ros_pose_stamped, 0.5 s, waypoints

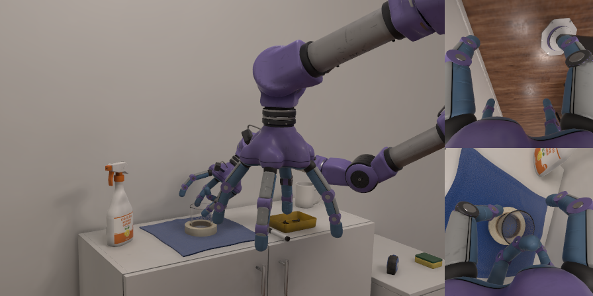R 863 -363 93, 55 33 -77, 53 -85 2, 95, tips 0 -57 179, 85 0 179, 0 57 179, 26 0 113. L 444 406 313, 0 0 -100, 0 -100 0, 195, tips 0 110 179, 110 0 179, 0 -110 179, -110 0 179. Camera 248 1355 618, 30 -94 -17, -95 -30 1
right_pose: {position: {x: 0.8629, y: -0.3632, z: 0.0927}, orientation: {x: -0.903, y: -0.263, z: -0.330, w: 0.085}}
right_gripper: {position: 0.0951}
right_thumb: {thumb_x: 0.0000, thumb_y: -0.0572, thumb_z: 0.1790}
right_index: {index_x: 0.0846, index_y: 0.0000, index_z: 0.1788}
right_middle: {middle_x: -0.0003, middle_y: 0.0575, middle_z: 0.1790}
right_ring: {ring_x: 0.0260, ring_y: 0.0000, ring_z: 0.1135}
left_pose: {position: {x: 0.4442, y: 0.4055, z: 0.3134}, orientation: {x: -1.000, y: 0.000, z: 0.000, w: 0.000}}
left_gripper: {position: 0.1954}
left_thumb: {thumb_x: 0.0000, thumb_y: 0.1098, thumb_z: 0.1788}
left_index: {index_x: 0.1099, index_y: 0.0000, index_z: 0.1788}
left_middle: {middle_x: 0.0000, middle_y: -0.1099, middle_z: 0.1788}
left_ring: {ring_x: -0.1099, ring_y: 0.0000, ring_z: 0.1788}

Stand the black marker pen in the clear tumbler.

right_pose: {position: {x: 0.8628, y: -0.3633, z: 0.1749}, orientation: {x: -0.902, y: -0.263, z: -0.330, w: 0.085}}
right_gripper: {position: 0.0954}
right_thumb: {thumb_x: 0.0000, thumb_y: -0.0579, thumb_z: 0.1790}
right_index: {index_x: 0.0852, index_y: 0.0000, index_z: 0.1787}
right_middle: {middle_x: -0.0001, middle_y: 0.0575, middle_z: 0.1791}
right_ring: {ring_x: 0.0258, ring_y: 0.0000, ring_z: 0.1135}
left_pose: {position: {x: 0.4440, y: 0.4057, z: 0.3134}, orientation: {x: -1.000, y: 0.000, z: 0.000, w: 0.000}}
